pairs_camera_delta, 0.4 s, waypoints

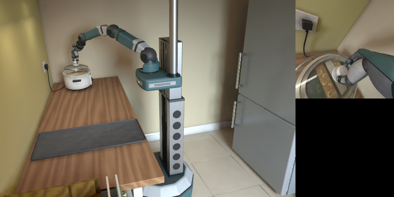R -631 -325 2088, -3 95 30, -72 -22 66, 20, tips 15 23 124, 15 71 125, 7 45 62. Base. Camera 711, -4 -92 -38

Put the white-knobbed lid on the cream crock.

position x=-10 y=-14 z=+29 rotation rx=+0.6 ry=+0.7 rz=+1.0 grip=-15 thumb thumb_x=+2 thumb_y=+15 thumb_z=-4 index index_x=+2 index_y=-15 index_z=-4 middle middle_x=+0 middle_y=+0 middle_z=+0
